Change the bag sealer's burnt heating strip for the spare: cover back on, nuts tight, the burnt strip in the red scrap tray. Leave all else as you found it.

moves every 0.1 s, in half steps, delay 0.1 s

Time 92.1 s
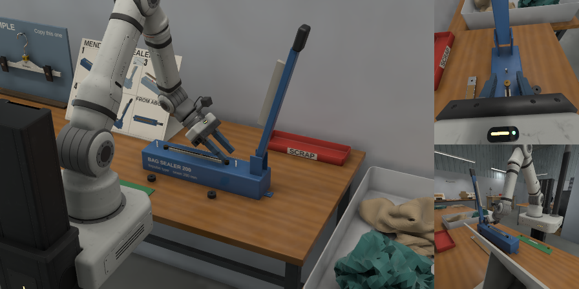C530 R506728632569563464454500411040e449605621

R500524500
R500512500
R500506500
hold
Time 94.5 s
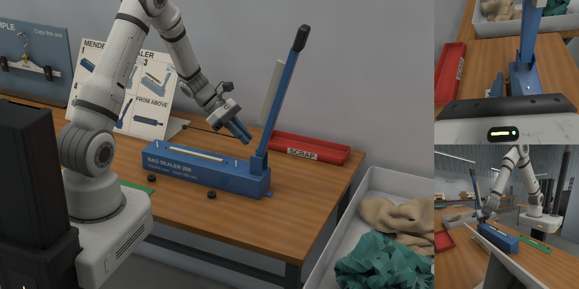C530 R526718642569563464454500411014e458607618

R624506558500498500500
R622522559500496500500
R621534558
R619540557
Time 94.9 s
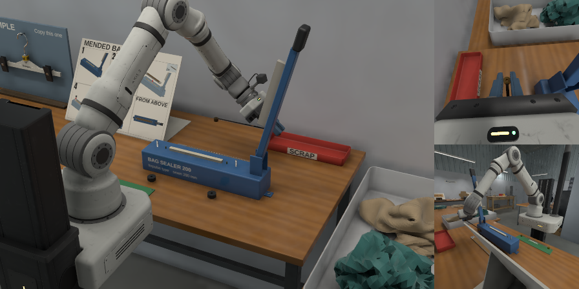C530 R548719652569563464455499411014e467616621

R619542557
R617542557501496499500
R609540553
R596538546
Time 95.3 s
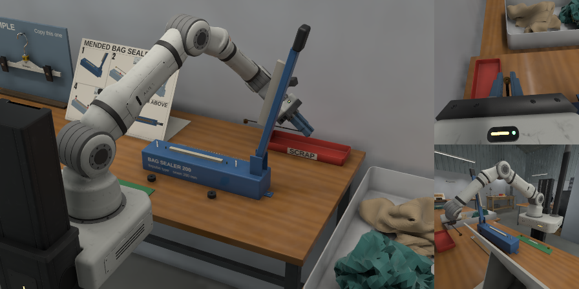C530 R574727665569563465456499410014e483642628

R570542533
R537550519
R512542508
R500524503
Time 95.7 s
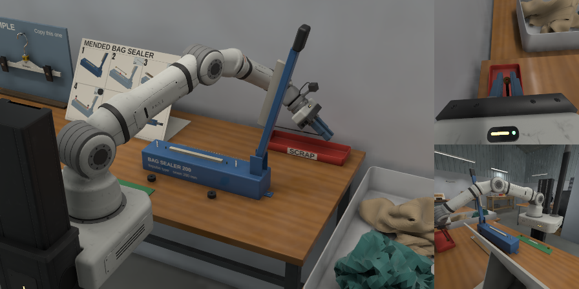C530 R587736671570563466457500410014e488659631

hold
hold
R500500500
R504500498
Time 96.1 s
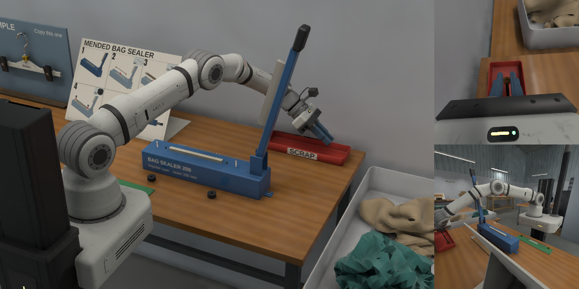C530 R587738671570563466457500410014e488660631

R518500489
R533498479500502500500
R540498475500504500500
R533498479
